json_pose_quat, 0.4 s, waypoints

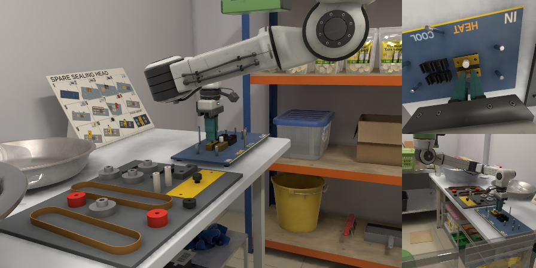R 747 -296 58, 0 0 -100, -2 100 0, 12. Base. Camera 206 779 348, 46 -86 -23, -88 -47 -4
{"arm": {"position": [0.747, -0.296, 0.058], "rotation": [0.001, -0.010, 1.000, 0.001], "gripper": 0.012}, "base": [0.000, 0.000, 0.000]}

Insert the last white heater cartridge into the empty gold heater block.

{"arm": {"position": [0.746, -0.295, 0.055], "rotation": [0.000, -0.003, 1.000, -0.001], "gripper": 0.027}, "base": [0.000, 0.000, -0.001]}
